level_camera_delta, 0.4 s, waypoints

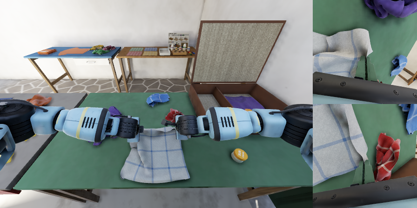R 118 500 354, -1 85 53, 0 -53 85, 2. L -105 502 343, 1 85 53, -2 -53 85, 2. Base. Head 0 41. Camera 1375, 0 66 75, 100 0 0

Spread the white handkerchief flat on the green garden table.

R499531537509500500498 L501529531509500500499 B499500500 E500500
